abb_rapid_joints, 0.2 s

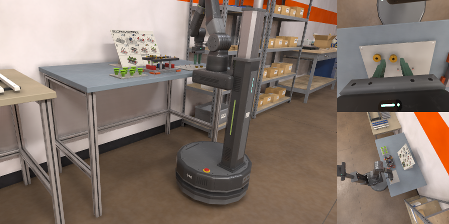R joints 12 30 124 0 26 -12, 327 -123 901, 0 0 -100, 0 100 0, 40. Torso joints 490. Base. Camera -880 1415 1153, 66 -68 -33, -70 -71 5
MoveAbsJ [12.0,29.8,123.7,0.0,26.4,-12.0], vmax, fine, tool0;
g_MoveTo 40.3;
Set_torso [490.5];
Set_base [0.0,0.0,0.0];

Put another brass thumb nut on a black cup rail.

MoveAbsJ [11.7,29.8,123.8,0.0,26.3,-11.7], vmax, fine, tool0;
Set_base [-0.1,0.0,0.0];
